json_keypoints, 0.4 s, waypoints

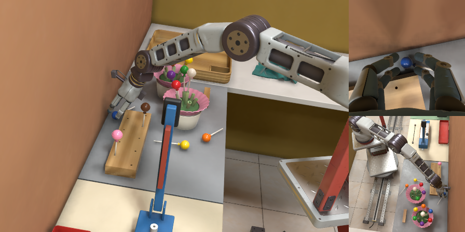R 827 562 44, 23 36 -90, 86 -52 1, 31, tips 18 -24 146, 18 24 146, -18 24 147, -18 -24 146. Base. Camera -430 751 896, 79 -26 -56, -23 -97 11
{"arm": {"points": [799.3, 518.0, 152.1, 805.4, 574.9, 43.6, 849.3, 548.3, 44.2], "thumb": [18.3, -23.5, 146.4], "index": [18.4, 23.8, 146.4], "middle": [-18.4, 24.1, 146.7], "ring": [-18.4, -24.1, 146.2]}, "base": [0.0, 0.0, 0.000]}

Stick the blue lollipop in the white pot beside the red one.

{"arm": {"points": [793.0, 525.4, 135.7, 807.8, 579.9, 26.7, 845.4, 545.4, 26.5], "index": [18.4, 23.4, 146.4], "middle": [-18.4, 23.1, 146.8], "ring": [-18.4, -24.2, 146.2]}, "base": [0.2, -0.1, 0.000]}
